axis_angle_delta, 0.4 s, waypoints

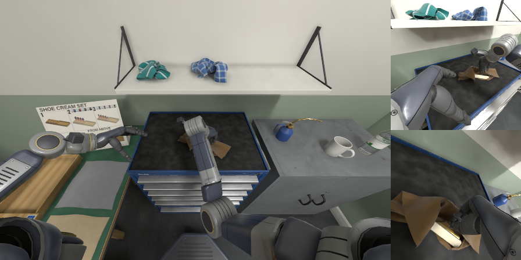R 560 -49 1000, -2 1 -100, 82 -57 -2, 0, tips 15 42 125, 20 53 126, 4 49 126, -13 47 122, -28 49 109. L 430 234 1131, -4 -66 -75, -95 25 -17, 96, tips 15 13 123, 21 -104 125, 4 -107 126, -13 -107 121, -28 -105 102. Base. Head 0 46. Camera 114 3 1549, 70 0 -72, 0 -100 0

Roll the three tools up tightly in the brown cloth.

right position: 0.5 -0.3 2.2; thumb: 0.3 2.5 -1.1; index: 0.0 -1.4 -0.5; middle: 0.1 -0.8 -0.4; ring: 0.0 0.0 0.0; little: 0.0 0.0 0.0
left thumb: 0.0 0.0 0.0; index: 0.0 -0.2 0.0; middle: 0.0 0.0 0.0; ring: 0.0 0.0 0.1; little: 0.0 0.0 0.0
base: 0.0 0.0 0.0
